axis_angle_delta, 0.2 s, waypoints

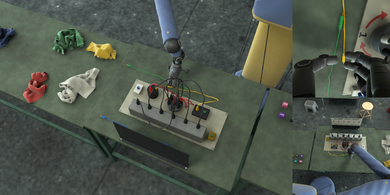R 607 -481 911, 15 -5 -99, 98 17 14, 15, tips 0 -19 159, 15 18 160, -15 18 160. Base. Camera 1499 12 2623, -36 -31 -88, -50 86 -9

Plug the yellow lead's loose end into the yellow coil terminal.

position: 2.5 -1.1 -2.9; rotation: -0.66 0.53 0.53 7.5; thumb: 0.0 -0.1 0.0; index: 0.0 0.0 0.0; middle: 0.0 0.0 0.0
base: 0.0 0.0 0.0
